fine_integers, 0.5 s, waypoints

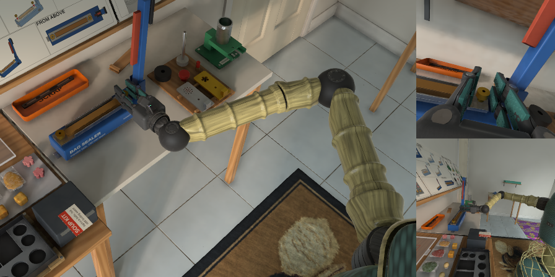R 898 -376 104, 95 -30 -9, -30 -95 0, 29. Base. Camera 306 359 1172, 22 -55 -81, -86 -50 10
89826,-37555,10446,21504,-3357,19680,2880,0,0,0

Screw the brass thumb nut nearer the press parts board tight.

89933,-38059,10429,22246,-1960,20371,2806,10,0,22
